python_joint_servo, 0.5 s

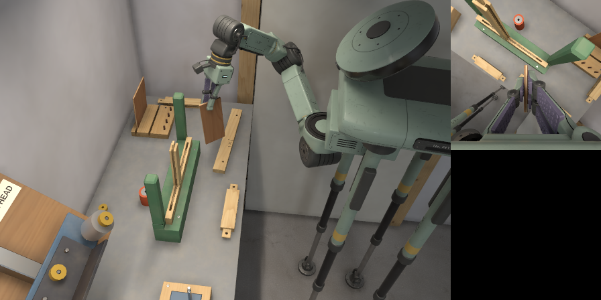R joints 66 110 -45 107 -56 106 18, 600 3 295, 19 22 -96, 66 -75 -4, 5. Torso joints 615. Base. Camera 344 938 1059, 15 -69 -71, -97 -22 1
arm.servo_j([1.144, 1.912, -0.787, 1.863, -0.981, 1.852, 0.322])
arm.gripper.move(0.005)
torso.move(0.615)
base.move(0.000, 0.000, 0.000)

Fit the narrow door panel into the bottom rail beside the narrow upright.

arm.servo_j([0.947, 1.918, -0.783, 1.910, -0.921, 1.799, 0.202])
arm.gripper.move(0.000)
